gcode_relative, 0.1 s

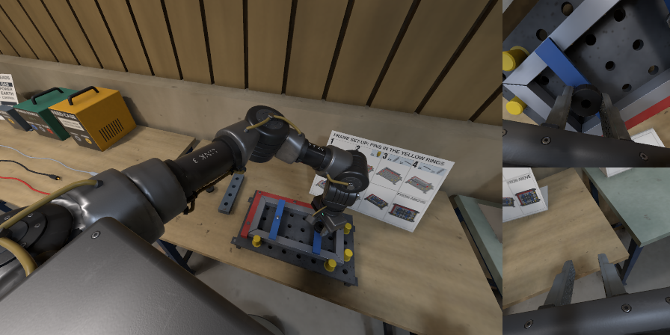R 364 -501 183, 79 0 -61, 0 -100 0, 34. L 514 -13 106, 0 0 -100, 66 75 0, 36. Base. Camera 120 39 728, 61 35 -71, 50 -87 0

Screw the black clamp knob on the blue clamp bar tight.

T2 G91 G1 X-0.3 Y-0.1 Z0.0 A0.0 B0.0 C-11.7 S0.2
